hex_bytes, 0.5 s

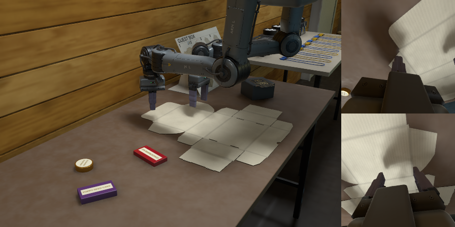R 121 548 1415, 0 100 1, 57 0 82, 80. L -69 538 1326, 0 100 0, 99 0 17, 0. Base. Camera 611, 0 39 92, 100 -1 0

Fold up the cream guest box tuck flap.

7F97E8AAE8187F97E5256A0A7628468037F6C20FEC800800800
